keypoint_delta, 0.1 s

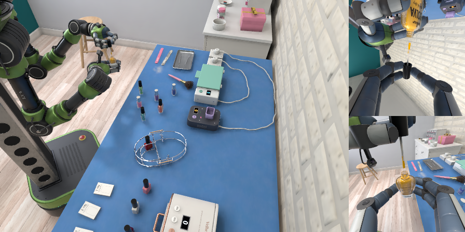R -288 655 925, 30 34 89, 95 0 -32, 26, tips 0 -23 145, 12 21 146, -12 19 146. L -289 554 936, 51 -4 -86, 86 1 51, 11, tips 0 14 144, 12 -14 145, -12 -13 145. Camera 1609, 0 74 67, 100 0 0

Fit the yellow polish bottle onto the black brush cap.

R500500500514500495486500505t500523491i500477491m500479491 L499517499490497495509497506t500480491i500520490m500517492
